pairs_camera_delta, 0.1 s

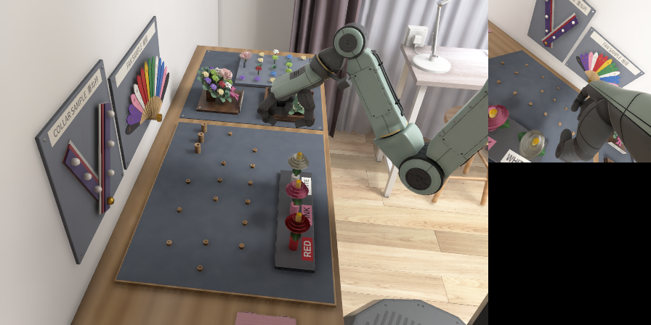R 105 -94 1101, -4 78 63, -99 -10 5, 27, tips 22 24 129, 22 88 130, 8 52 89, -13 48 79. Base. Camera 809, 4 -78 -63

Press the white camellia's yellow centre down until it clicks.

done
